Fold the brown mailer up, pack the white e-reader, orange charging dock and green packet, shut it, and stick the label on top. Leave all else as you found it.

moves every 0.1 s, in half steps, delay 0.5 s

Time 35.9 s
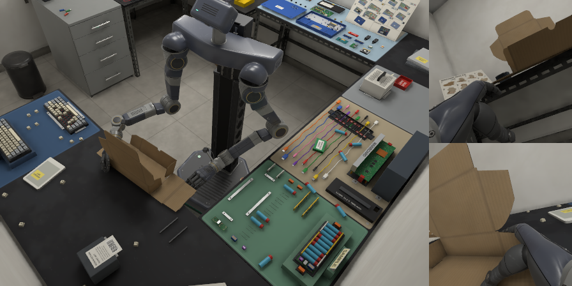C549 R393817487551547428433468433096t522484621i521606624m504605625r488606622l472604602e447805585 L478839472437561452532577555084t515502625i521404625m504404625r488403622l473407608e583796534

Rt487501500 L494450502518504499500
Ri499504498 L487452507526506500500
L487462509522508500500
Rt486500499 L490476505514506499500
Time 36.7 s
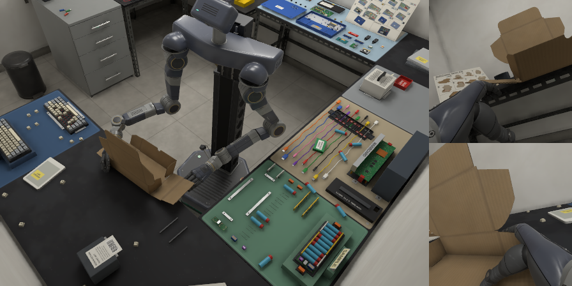C549 R393817487551547428434468432096t522484621i521607624m504605625r488606622l472604602e446805585 L474829471435567463534568565083t515502625i521405626m504404625r488403622l473407608e583795542

L492482501512504501500
L492472497514504501500i501498499
L496468494516504499500
Rt484500499 L499468492518504499500
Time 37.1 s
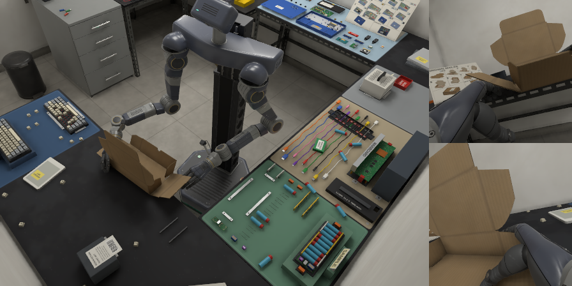C549 R393817487551547428434468432096t522485621i521608623m504605625r488606622l472604602e447805585 L473825473434570472537562570083t515502625i521405626m504404625r488403622l473407608e578796549

L496466496520504500500
Rt484501499 L486460499526498500500
Ri500502498 L478458500530488500500
Rt484501499 L474462504524480502500
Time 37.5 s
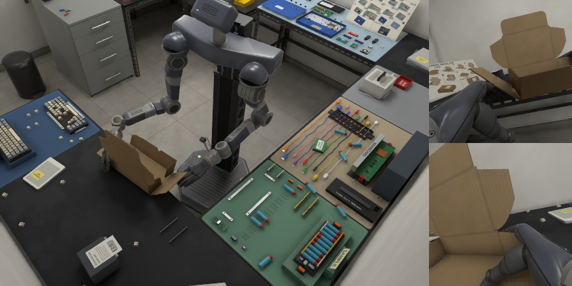C549 R393817487550547428433468433096t522485621i521607624m504605625r488606622l472604602e447805585 L471820473433572480538556574083t515502625i521404625m504404625r488403622l473407608e564797561

L469468508515478507500i501499501
Rt483501499 L463478509503480510500e470488528
L458484503495488510500
Ri499503498 L453484486496502506500i501500500
